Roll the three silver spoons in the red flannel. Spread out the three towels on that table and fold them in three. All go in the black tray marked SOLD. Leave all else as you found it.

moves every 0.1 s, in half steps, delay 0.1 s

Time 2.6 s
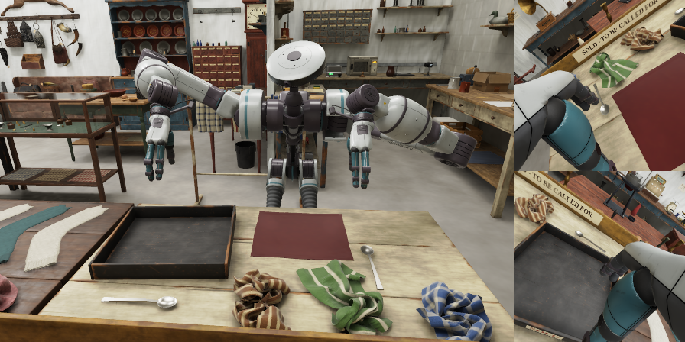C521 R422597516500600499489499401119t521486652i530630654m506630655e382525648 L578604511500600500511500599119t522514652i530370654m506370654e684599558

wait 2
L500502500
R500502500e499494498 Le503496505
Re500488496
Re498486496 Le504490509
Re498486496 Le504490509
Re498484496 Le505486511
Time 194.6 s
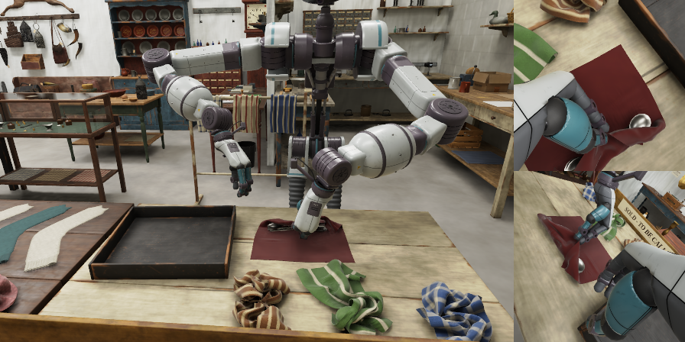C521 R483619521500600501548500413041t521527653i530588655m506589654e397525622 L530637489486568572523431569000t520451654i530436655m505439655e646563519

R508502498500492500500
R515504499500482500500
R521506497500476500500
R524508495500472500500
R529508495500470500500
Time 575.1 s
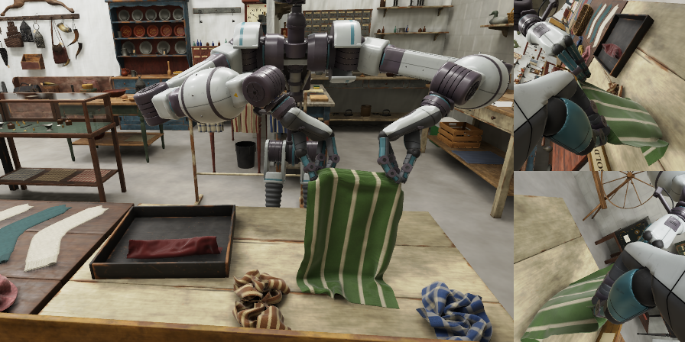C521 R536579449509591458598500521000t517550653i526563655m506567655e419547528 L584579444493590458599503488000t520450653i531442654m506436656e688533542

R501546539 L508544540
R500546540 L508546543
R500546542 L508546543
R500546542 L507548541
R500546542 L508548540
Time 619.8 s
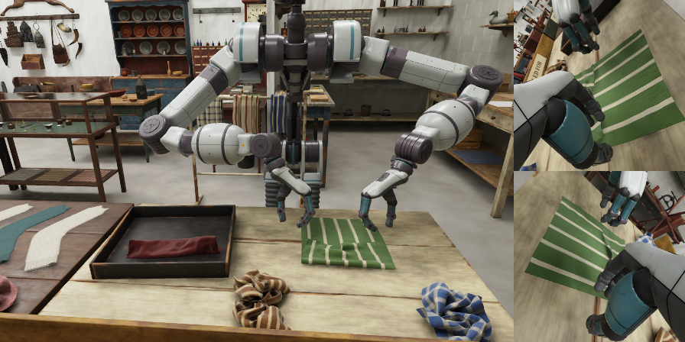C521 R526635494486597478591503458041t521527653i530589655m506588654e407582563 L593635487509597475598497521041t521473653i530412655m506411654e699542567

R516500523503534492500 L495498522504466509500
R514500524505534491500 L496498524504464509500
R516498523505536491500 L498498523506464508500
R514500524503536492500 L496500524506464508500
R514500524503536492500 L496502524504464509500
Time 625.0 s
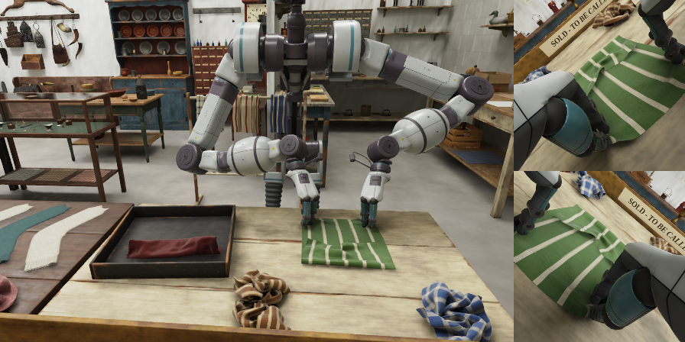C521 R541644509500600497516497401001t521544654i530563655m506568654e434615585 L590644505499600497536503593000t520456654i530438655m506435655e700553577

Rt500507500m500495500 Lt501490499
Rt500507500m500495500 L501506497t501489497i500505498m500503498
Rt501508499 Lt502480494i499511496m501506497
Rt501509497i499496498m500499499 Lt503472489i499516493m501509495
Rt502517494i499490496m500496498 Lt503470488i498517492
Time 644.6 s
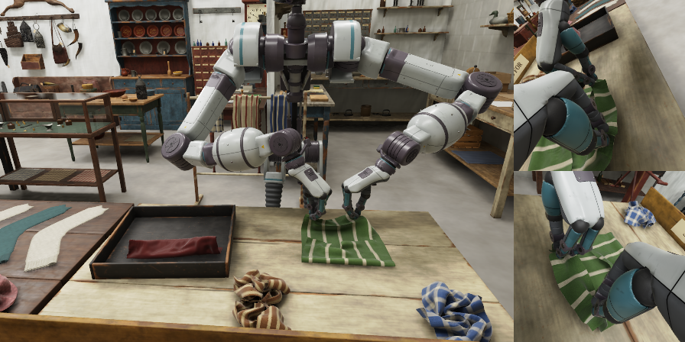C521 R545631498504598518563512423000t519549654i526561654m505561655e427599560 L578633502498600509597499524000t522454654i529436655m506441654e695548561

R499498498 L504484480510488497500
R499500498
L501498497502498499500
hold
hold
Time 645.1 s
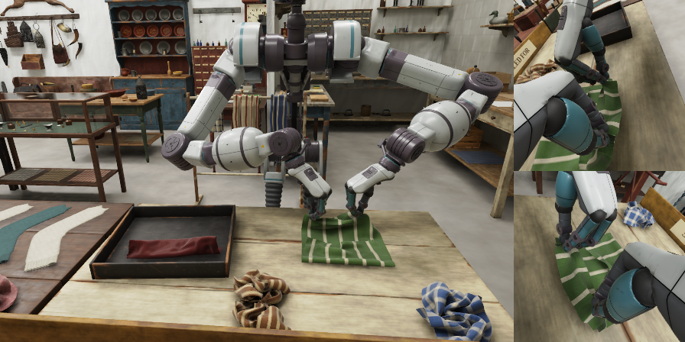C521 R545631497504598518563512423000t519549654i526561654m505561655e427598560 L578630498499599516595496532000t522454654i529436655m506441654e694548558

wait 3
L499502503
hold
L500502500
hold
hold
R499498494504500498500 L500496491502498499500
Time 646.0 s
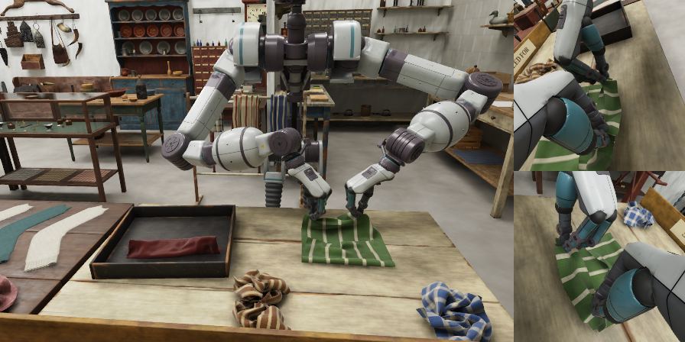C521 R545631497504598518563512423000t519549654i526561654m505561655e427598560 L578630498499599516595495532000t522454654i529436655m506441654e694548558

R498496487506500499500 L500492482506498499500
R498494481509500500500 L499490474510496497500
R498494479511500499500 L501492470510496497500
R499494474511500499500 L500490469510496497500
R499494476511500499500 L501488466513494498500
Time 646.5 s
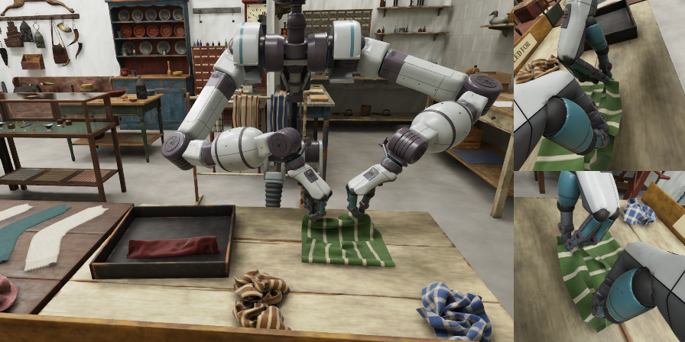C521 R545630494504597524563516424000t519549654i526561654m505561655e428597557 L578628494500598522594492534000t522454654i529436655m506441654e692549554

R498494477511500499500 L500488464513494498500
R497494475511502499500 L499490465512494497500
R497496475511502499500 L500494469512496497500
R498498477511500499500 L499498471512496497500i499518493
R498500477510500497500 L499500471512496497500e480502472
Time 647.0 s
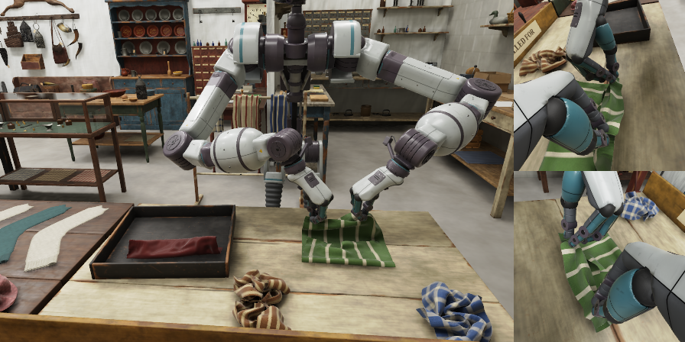C521 R544628488505594534563523426000t519549654i526561654m505561655e431595551 L578625485501594533592486537000t522454654i529436655m506441654e687551547

R498502479510500497500 L499504471510496497500
R498508479510498497500 L499510471510496497500
R498512479510498497500 L498514472511496495500t503472489
R498514477510498497500 L498514472511496495500
R498514477510498497500 L498516472512496497500
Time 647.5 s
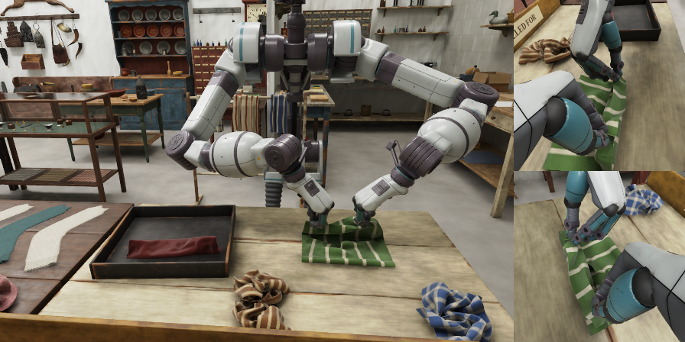C521 R544629482507590543564529429000t519549654i526561654m505561655e435594548 L578627478502590543590479539000t522455654i528437655m506442653e680553540

R498516479510498497500 L499520474510496497500
R499514480510498497500 L499520474510496497500
R498514481508498498500 L500518478509496496500
R497514484508498498500 L499516480507496497500
R498512487506498499500 L498514483505498497500
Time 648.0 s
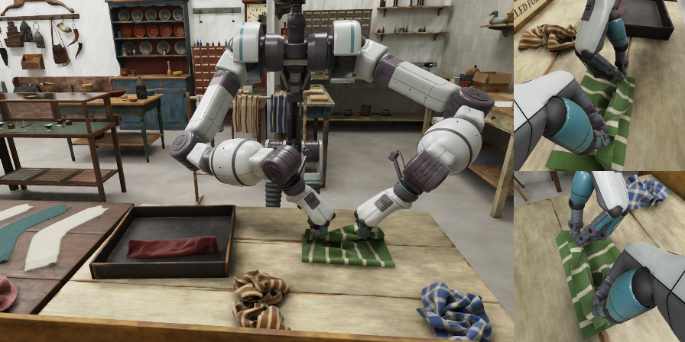C521 R543633477508585551567534433000t519549654i526561654m505561655e439593544 L578632471503585552587472540000t522455654i528437655m506442653e673557534

R499510489504498500500 L498512487505498497500
L500506491
L501502497500500500500
R500500500
R500500500
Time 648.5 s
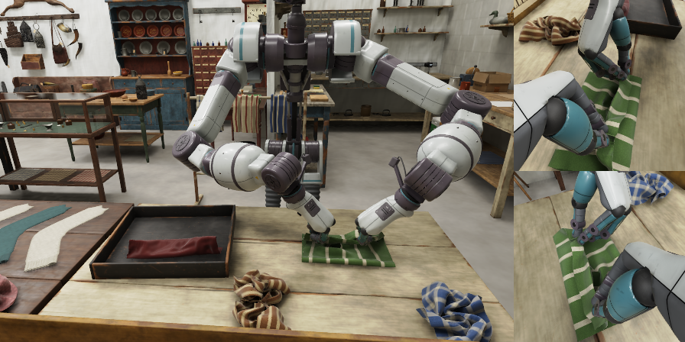C521 R543635475508583555568536436000t519549654i526561654m505561655e442593542 L577634468504583556586469540000t522455654i528437655m506442653e670558531

hold
hold
R500502496502500499500 L500502496
R498502492 L498504492
R498504487 L498504487
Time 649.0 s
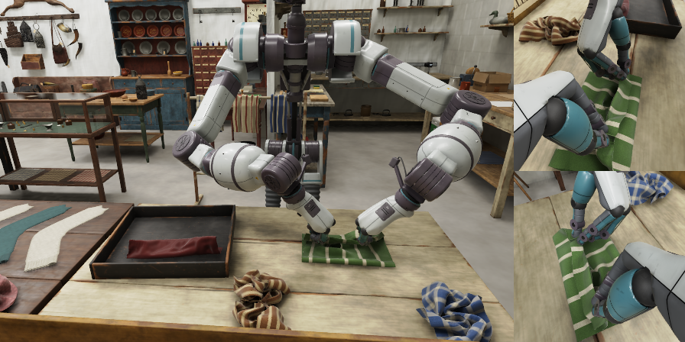C521 R543635474508583555568536436000t519549654i526561654m505561655e442593542 L577634468504583555586470540000t522455654i528437655m506442653e670559531

R497506486 L499506485
R497506486 L499506485
R499506485 L499508485
R500504487 L498506487e490496489
R499504489 L499504489
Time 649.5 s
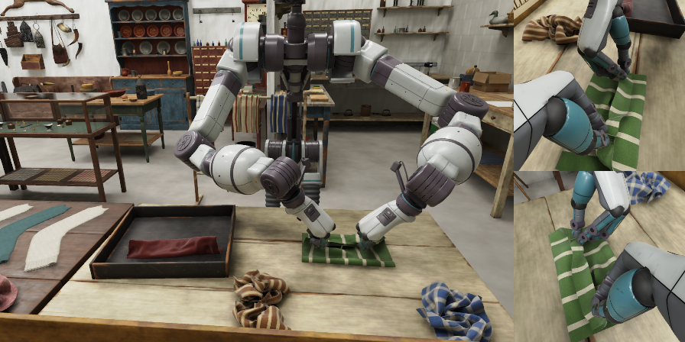C521 R542636470508583555568536436000t519549654i526561654m505561655e444592541 L577636464504583556586469540000t522455654i528437655m506442653e667560529

R499502494 L501502493
hold
hold
hold
hold
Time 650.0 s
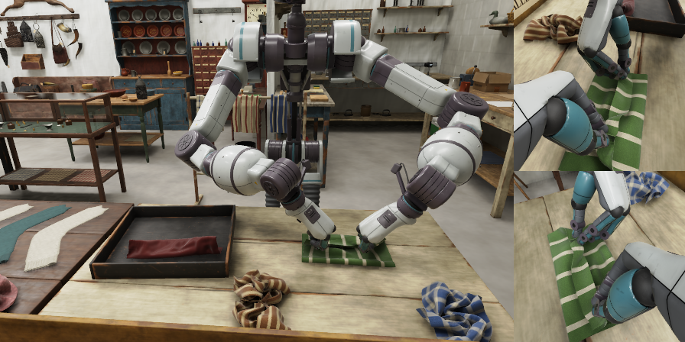C521 R542637469508583555568536436000t519549654i526561654m505561655e445592540 L577636463504583555586470540000t522455654i528437655m506442653e666559528

R497500499 L502500499
Rt505519493i503489496m501497497 L504500498t502479492i501510496m500500498
R498500496t503501497i503505500m500510499 L505500496t501495497i502494501m499487501
R497500495t502486499i501518501m500520499 L505500496t500510498i502483500m499481501
R495500494t502482500i501519501m500518500 L506500495t500513499i501479500m499477502
R492500493t501484501i501517501m500514501 L507500492t500514500i501481498m500485501
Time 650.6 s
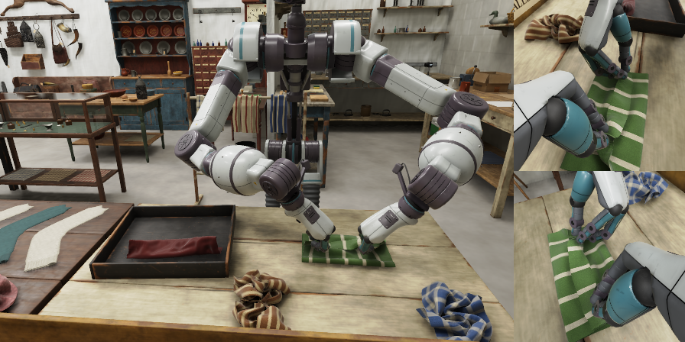C521 R541637468508583555568536436000t520548652i529565654m506570654e445591540 L578636462504583556586470540002t522455653i529433656m506432654e666559528

R489500492t500493501i501509500 L511500490t500507501i500490499
R487500491t500498500 L513500489i500498500
R486500489 L514500489
R485498487 L514500487
R484498486 L514500487
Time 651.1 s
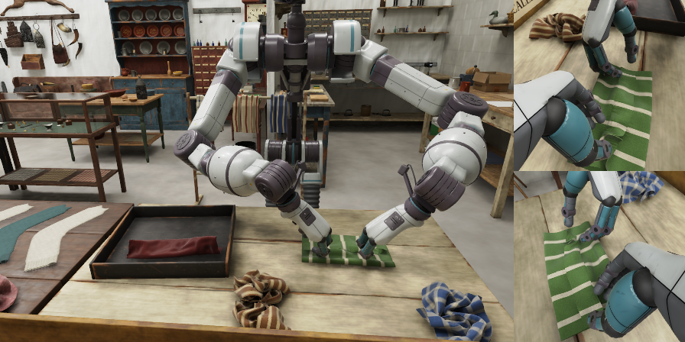C521 R538637466508583555568536436030t521533653i530583655m506584655e444591540 L581636460504583556586470540031t522468653i530417655m506417655e665559527

R486498485 L514500487
R487498486 L513500489
R490498489 L513498489
R491494491496500500500e489492496 L510496488496500500500
R494490492491500500500 L508490489492500502500
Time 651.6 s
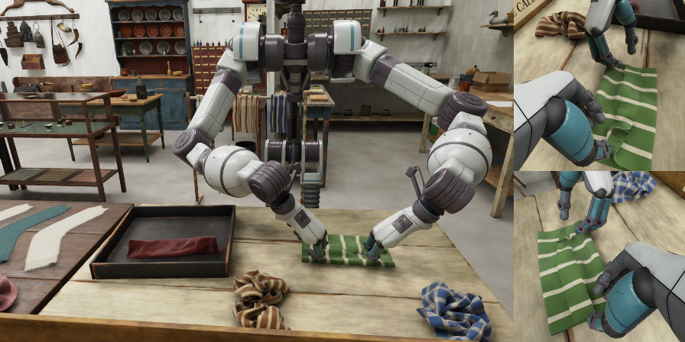C521 R534636463508583555568536436030t522533653i530583655m506584655e443589538 L585636456504583556586469540031t522468654i530417655m506417655e665559527

R494482492485500501500 L509482491486500503500
R493480495481500502500 L510478493480500501500
R496476495477500502500 L509476496479500502500
R497478499477500502500 L509476496479500502500
R496480497481500502500 L507480497481500502500
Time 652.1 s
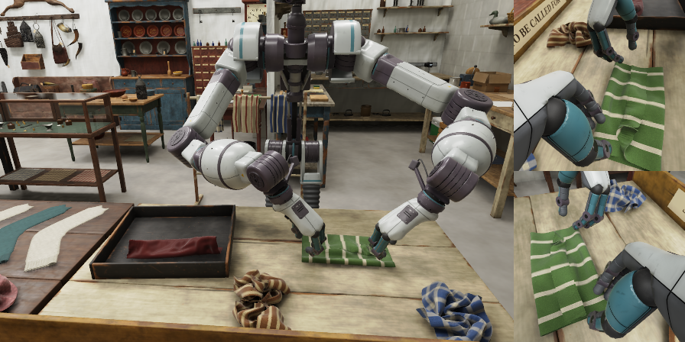C521 R533632460507590542567527431030t522533653i530583655m506584655e438588540 L587632453502590543587477544031t522468654i530417655m506417655e670556530

R496484497485500501500 L505484497484500503500
R498492496 L502492499
L502498499497500499500
L499500498
R500500500
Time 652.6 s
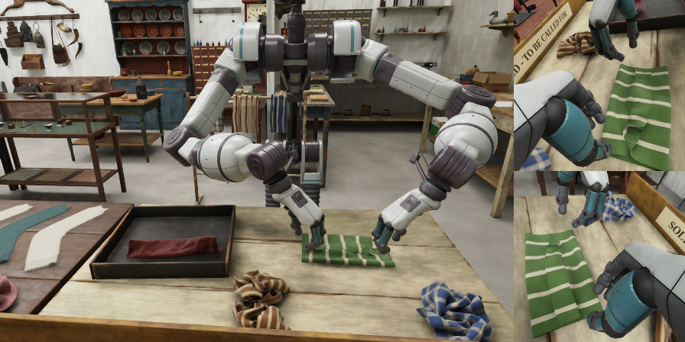C521 R532629459506595532567520429030t522533653i530583655m506584655e434588542 L588629452501595533587483546031t522468654i530417655m506417655e675554535

hold
hold
hold
hold
hold
R496498500498500501500 L499500507495496503500t500502500i500497500m500497500e515492513
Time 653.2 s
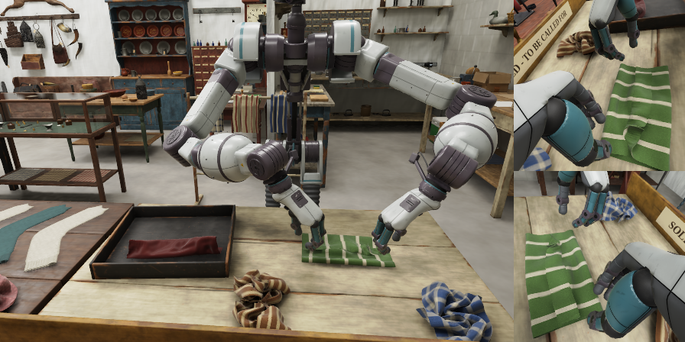C521 R532629459506595532567520429030t522533653i530583655m506584655e434588542 L588629452501595532587483546031t522468654i530417655m506417655e675554534

R491498500 L500500513487492506500t500506500i500494500m500494500
R489496501498500501500 L500498518482488509500t500509500i500490500m500491500
R489496501496502502500 L497498521478486510500
R488494499496502500500 L499498525477486511500m500495500
R487496500496500500500 L497500526475484512500m500498500
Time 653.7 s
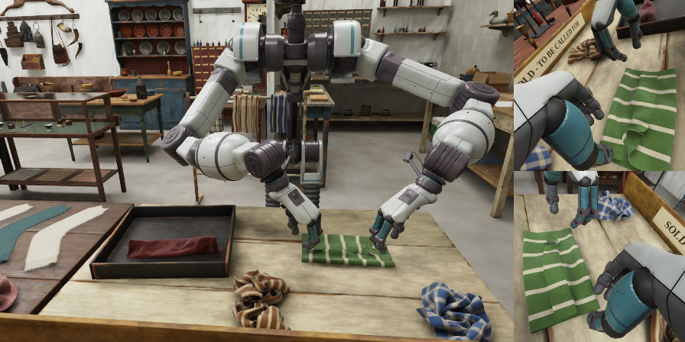C521 R530628459505595530566519428030t522533653i530583655m506584655e432587543 L587629455493598518583496556048t522476653i530407655m506408655e682553542

R484496499496500502500 L495500527473482513500
R484496499496502502500 L496500529473482513500
R484494499496502500500 L496498529473484513500
R482496500496502500500 L494500529473484513500
R480496501496502502500 L493502528475484512500
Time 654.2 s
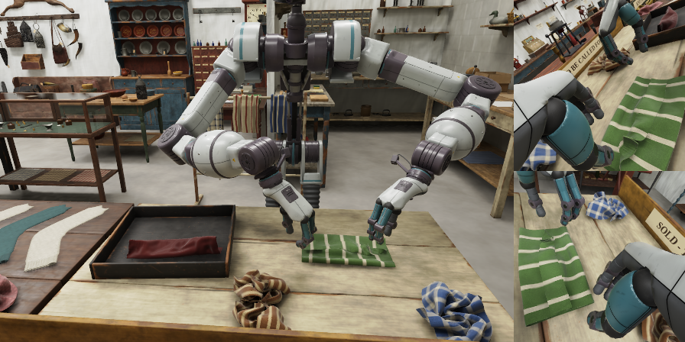C521 R525626459505597526566516426030t522533653i530583655m506584655e429587545 L586628462480598492572520566050t522477653i530407655m506407655e693550558

R480496501496500502500 L494502525477486511500
R481496498494500501500 L493500521480488510500
R483496497 L494502519484490508500
R484496499496502500500 L495502513488494503500
R482496500496502500500 L496502511492496502500
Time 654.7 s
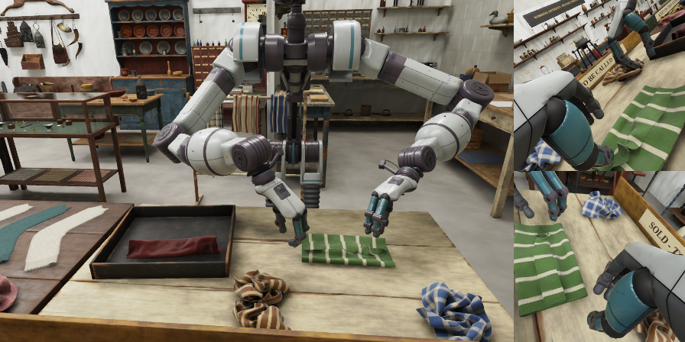C521 R521626458504597522565514425030t522533653i530583655m506584655e425586548 L584628467474593473562538569050t522477653i530407655m506407655e697556572

R482496500496502502500 L495506507
R484496499496502502500 L494510505
R486496498496500502500 L495514503
R486498498496500502500 L495522504
R488496497496502500500 L496526502
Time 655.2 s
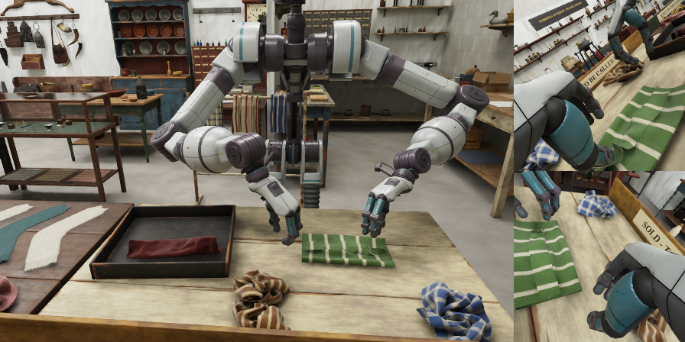C521 R516624458504598518564511424030t522533653i530583655m506584655e421586550 L582630469473591469560540569050t522477653i530407655m506407655e696561575

R488496499 L496526502
R491498500498500501500 L495526504
R494498501498500501500 L496524502
R496498500 L498520501
L498516501
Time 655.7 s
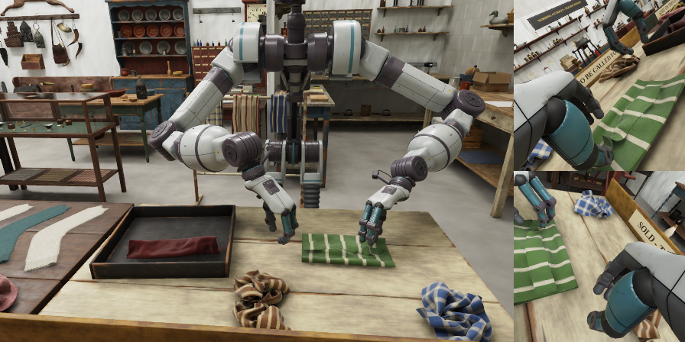C521 R513623458504599515563510423030t522533653i530583655m506584655e419585552 L581637469473591469560541569050t522477653i530407655m506407655e694566576

L498510496
L499504489
L500500487
L500500487
L499500485
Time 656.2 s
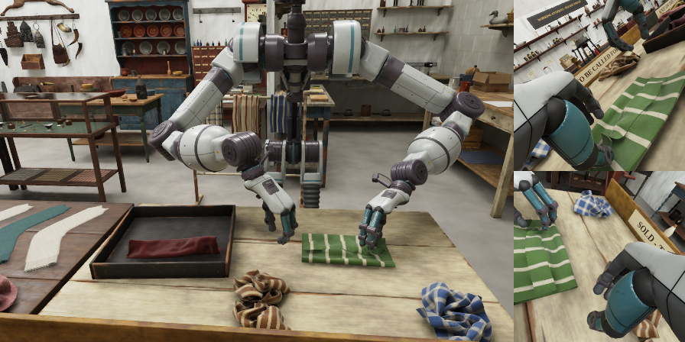C521 R513623458503599515563510423030t522533653i530583655m506584655e419585552 L581639467474591469560540569050t522477653i530407655m506407655e693567575

L498500483
L500500482
L500500482
L500500482
L499498480
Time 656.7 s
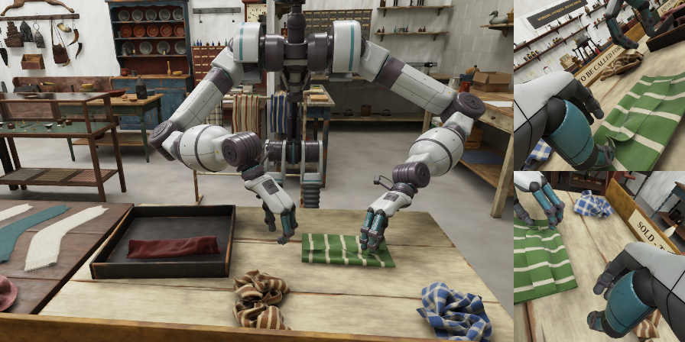C521 R513623458503599515563510423030t522533653i530583655m506584655e419585552 L581639463474591469560540569050t522477653i530407655m506407655e692567572

L500500482
L500498482
L500500482
L500500482
L501500484e497494486
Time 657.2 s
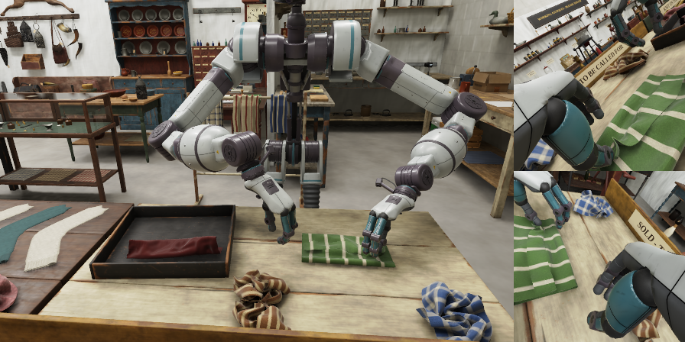C521 R513623458503599515563510423030t522533653i530583655m506584655e419585552 L581639457474591469560540569050t522477653i530407655m506407655e690566568

L503498483e497492486
L505496482e498492487
L503496483e498492487
L503498483e498494487
L502494481e498492487
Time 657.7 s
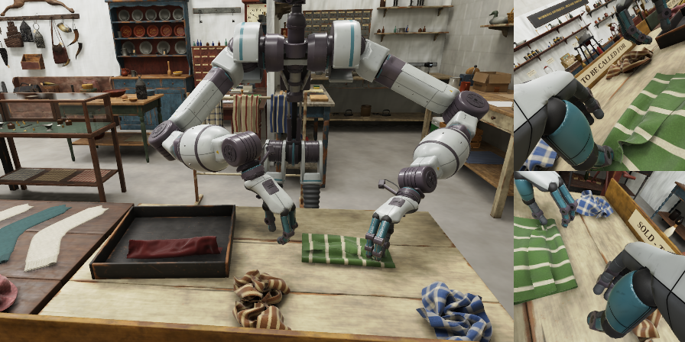C521 R513624458503599515563510423030t522533653i530583655m506584655e419585552 L581638453474591469560540569050t522477653i530407655m506407655e689565564

L504494485e499492489
L505494487e500492491
Le499496494
L501498497
hold
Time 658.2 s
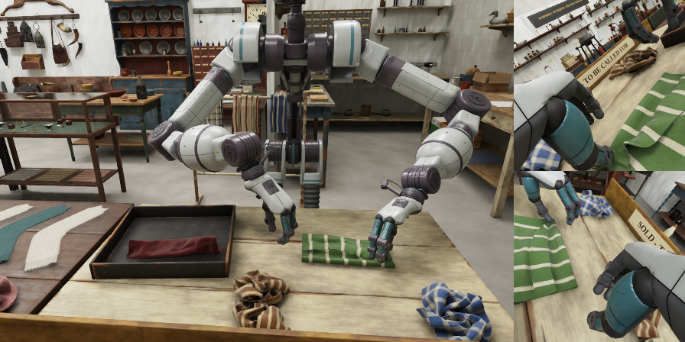C521 R513624458503599515563510423030t522533653i530583655m506584655e419585552 L582637450474591469560540569050t522477653i530407655m506407655e689563561

hold
hold
L500500496
L501498493
hold
hold
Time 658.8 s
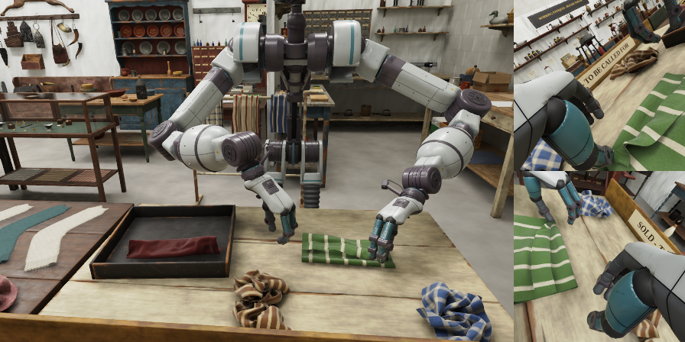C521 R513623458503599515563510423030t522533653i530583655m506584655e419585552 L582637449474591469560541569050t522477653i530407655m506407655e689562560

hold
L500500500
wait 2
R499498503498500501500 L498494501502504499500t500496500i500503500m500503500
R498498505 L502486504505510497500t500494500i500506500m500506500
R498496505496500500500 L504480505506514495500i500505500
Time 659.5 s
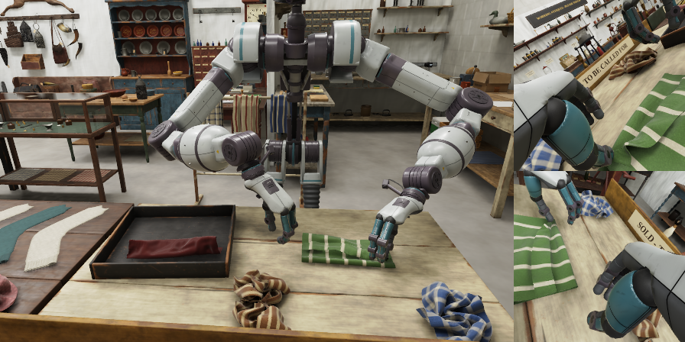C521 R513623458503599515563509423030t522533653i530583655m506584655e419585552 L582637449473592470561540568049t522476654i530407655m506407655e689561559

R498496505494500501500 L503480507507514492500t500495500i500505500m500506500e508432465
R497494508494500501500 L503484507507516492500t500496500i500505500m500505500e503446470
R497492508496500500500 L502488508507518492500t500497499i500503499m500502499e499460476
R497494508496500502500 L501494506507520492500t500490498i500507499m500504499e497476479
R499492507495500503500 L498496505505524493500t499500500i500501500m500501500
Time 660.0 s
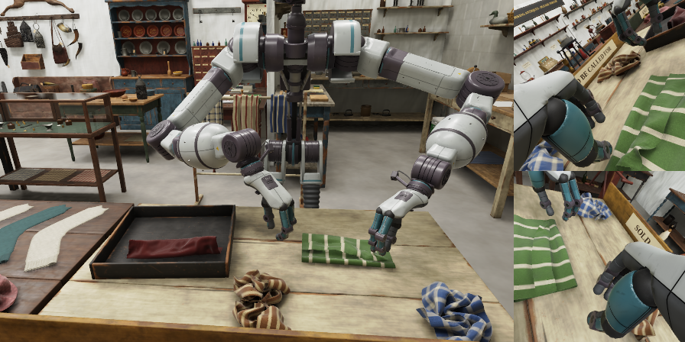C521 R512622460503599510563506422030t522533653i530583655m506584655e416585555 L583632451477595480574531560032t522468653i530416654m506416654e691546551

R497496508494500501500 L497500508505526491500t500495499i500503500m500502500
R497492508494500501500 L496496506505528491500t500503501i500498501m500500501
R497490508494500501500 L497498508504532489500
R497494508494500501500 L497500508504534489500
R498494505494500501500 L496500506504534489500
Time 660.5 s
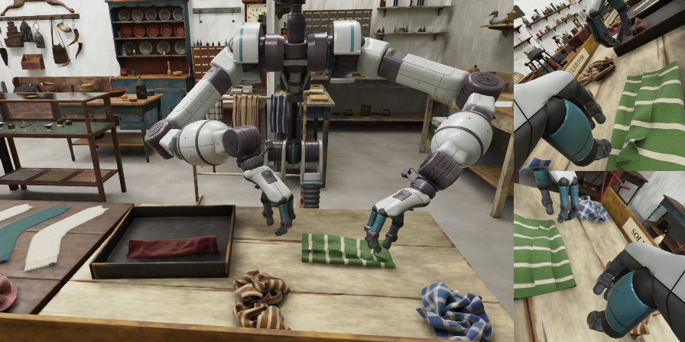C521 R512620462501600504563502422030t522533653i530583655m506584655e414585557 L583632454481597488590522538029t522466653i530417655m506417655e688546547

R498496505496500502500e491494504 L495500507504534489500
R499496507496500502500 L496500506504534489500
R498496505 L496500506504534489500
L495500507504534489500e476498465
R498498501 L495500504502532490500
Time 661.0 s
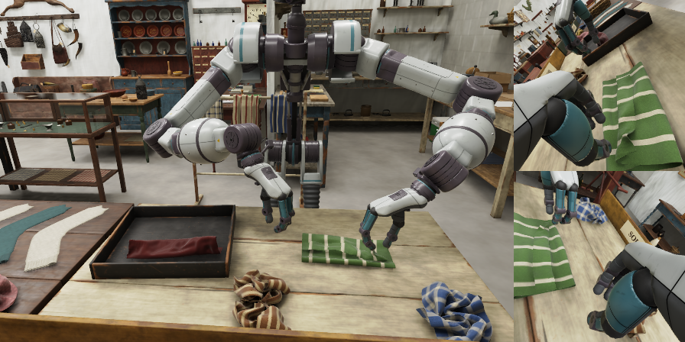C521 R511619463500600500563500422030t522533653i530583655m506584655e412585559 L582632456488599496599513508030t522467653i530417655m506417655e683549541

R498498501498500501500 L495500504502530490500
L496500506502528490500
L495498504502526490500
L497500504503522492500
L497500504502518495500
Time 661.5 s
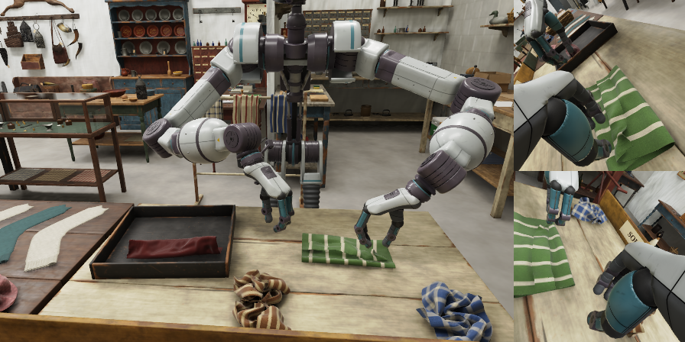C521 R511618463500600499562500422030t522533653i530583655m506584655e412585559 L581632458495600499598505481030t522467653i530417655m506417655e677548533

L499502503503514496500
L498506501502512499500
L498512501502510499500
L498520501501508497500
L498526501499506498500e489504492
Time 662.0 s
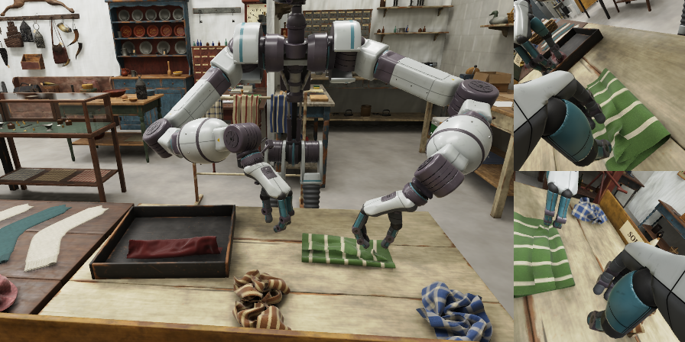C521 R511618463500600500562500422030t522533653i530583655m506584655e412585559 L581633458497600501595503470030t522467653i530417655m506417655e673550530

L499530503500506500500
L501528502500504500500
L501526502500504500500
L500520500
L500512500
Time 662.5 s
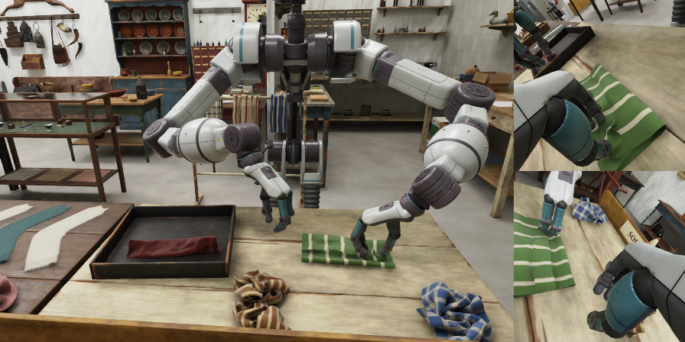C521 R511618463500600500563500422030t522533653i530583655m506584655e412585559 L581641459497600501593503464030t522467653i530417655m506417655e670552528

hold
hold
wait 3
L499498498
hold
hold
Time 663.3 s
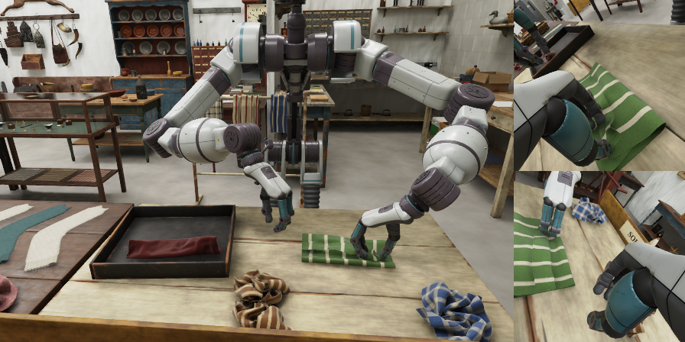C521 R511618463500600500562500422030t522533653i530583655m506584655e412585559 L581642459497600501593503465030t522467653i530417655m506417655e670553528

hold
L501502502
L501506502
L501508502
L499506503
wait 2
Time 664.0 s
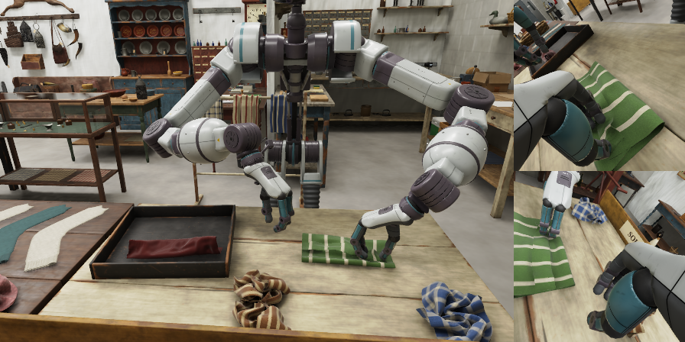C521 R511618463500600500562500422030t522533653i530583655m506584655e412585559 L581643459497600501593503465030t522467653i530417655m506417655e670554528

hold
Lt500496500i500505500m500505500
Lt500495500i500506500m500506500
Lt500495500i500506500m500506500
Lt500495500i500506500m500506500
Lt500496500i500506500m500506500
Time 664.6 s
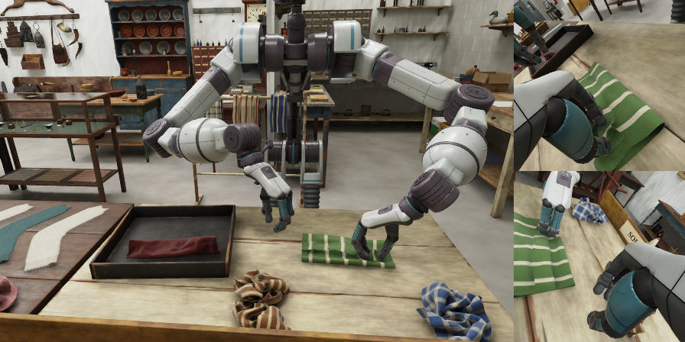C521 R511618463500600500562500422030t522533653i530583655m506584655e412585559 L581643459497600501593503465020t522463653i530422655m506422655e670554528

Lt499496500i500507500m500506500
Lt499496500i500507499m500506499
Lt500495500i500507499m500506499
Lt500495500i500506500m500506500
Lt500495500i500505500m500505500
